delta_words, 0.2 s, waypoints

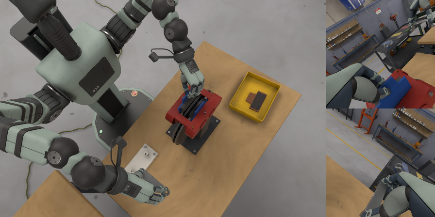R -105 650 32, 19 95 23, 78 0 -62, 70, tips 12 -1 105, 17 82 106, 3 82 107, -10 80 102. L 7 668 303, -12 94 -32, -64 17 75, 0, tips 13 -32 105, 18 -45 106, 4 -43 105, -11 -41 102. Base. Camera 1010, -11 93 35, 99 12 0

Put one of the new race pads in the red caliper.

R right 0 close 15t503542495i500468500m501486499r500500500 L left 1 down 6 away 1 tipaway 0t499485494i500508496m500504498r501502499 B500500500
